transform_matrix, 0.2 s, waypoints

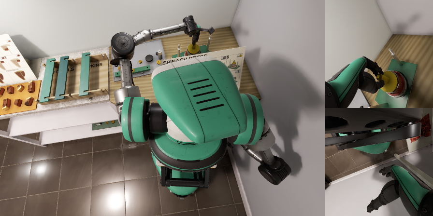R 37 -255 725, -67 -58 -46, 40 23 -89, 96, tips 15 -12 123, 21 106 124, 4 106 125, -13 107 122, -28 104 102. L 581 -56 1016, -1 0 -100, -96 28 1, 13, tips 15 -32 124, 24 -60 126, 6 -60 125, -10 -43 56, -22 -41 51. Base. Camera -177 43 1778, 39 9 -91, 4 -100 -8
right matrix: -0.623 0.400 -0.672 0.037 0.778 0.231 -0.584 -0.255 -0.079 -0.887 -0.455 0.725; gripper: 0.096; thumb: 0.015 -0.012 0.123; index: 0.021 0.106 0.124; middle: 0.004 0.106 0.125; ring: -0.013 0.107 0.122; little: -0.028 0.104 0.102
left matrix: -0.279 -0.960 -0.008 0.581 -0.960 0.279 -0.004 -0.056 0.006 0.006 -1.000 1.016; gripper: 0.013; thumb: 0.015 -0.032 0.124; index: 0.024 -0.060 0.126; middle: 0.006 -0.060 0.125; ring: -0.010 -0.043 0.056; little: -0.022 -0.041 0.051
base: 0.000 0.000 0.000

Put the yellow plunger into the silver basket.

left matrix: -0.279 -0.960 0.019 0.582 -0.960 0.279 -0.019 -0.055 0.013 -0.023 -1.000 1.015; gripper: 0.000; thumb: 0.019 -0.059 0.113; index: 0.021 -0.044 0.120; middle: 0.006 -0.048 0.120; little: -0.021 -0.041 0.051
